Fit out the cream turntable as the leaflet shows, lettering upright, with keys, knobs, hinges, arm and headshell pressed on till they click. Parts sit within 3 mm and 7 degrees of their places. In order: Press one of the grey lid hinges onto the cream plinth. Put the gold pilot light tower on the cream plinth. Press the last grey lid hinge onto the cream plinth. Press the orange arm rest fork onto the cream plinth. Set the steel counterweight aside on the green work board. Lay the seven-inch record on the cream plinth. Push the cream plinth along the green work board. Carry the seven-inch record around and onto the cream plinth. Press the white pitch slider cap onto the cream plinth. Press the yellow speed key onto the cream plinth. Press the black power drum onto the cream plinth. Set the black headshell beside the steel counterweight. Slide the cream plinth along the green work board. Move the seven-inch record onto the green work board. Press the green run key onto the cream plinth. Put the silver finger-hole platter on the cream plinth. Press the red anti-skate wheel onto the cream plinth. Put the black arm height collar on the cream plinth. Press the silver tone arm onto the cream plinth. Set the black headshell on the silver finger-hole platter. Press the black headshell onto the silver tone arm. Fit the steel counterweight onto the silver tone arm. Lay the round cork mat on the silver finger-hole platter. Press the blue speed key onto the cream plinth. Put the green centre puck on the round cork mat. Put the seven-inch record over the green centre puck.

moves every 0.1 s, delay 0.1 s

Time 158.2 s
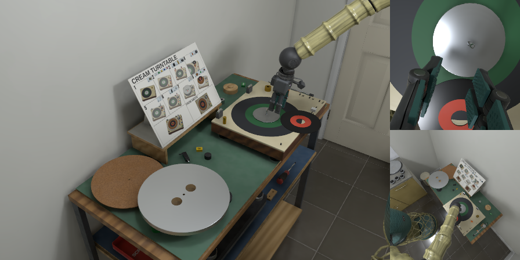C537 R586719580491599507554499584043e686588566

R443501482499497499500e453517491
R443500482499498499500e453518490
R443500481499497498500e454520488
R443500482499497498500e454522486
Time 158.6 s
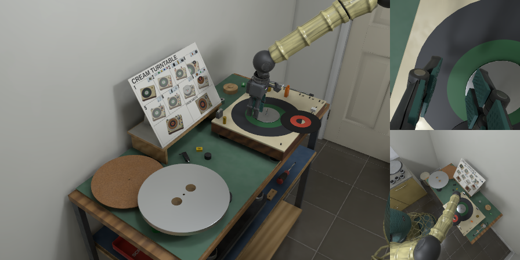C537 R558719571494600504550499587043e659597561

R443500482499497499500e455523484
R443500482499497499500e455525482
R443500481499497499500e454528480
R443501481499497499500e454531477
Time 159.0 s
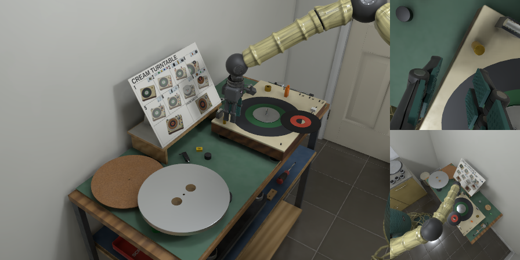C537 R536719564497600502546500589043e644606555

R444502482499497499500e455534475
R451509485499498499500
R460517488500498499500
R475527493
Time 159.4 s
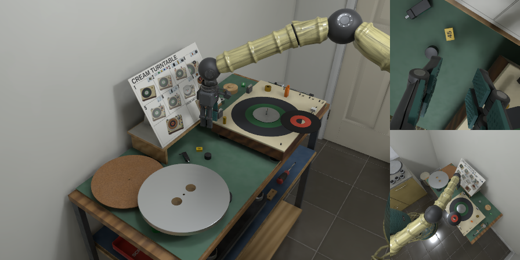C537 R513721556500600499543501590043e625621545

R488532497
R497535500
R500534501e496522503
R501531501
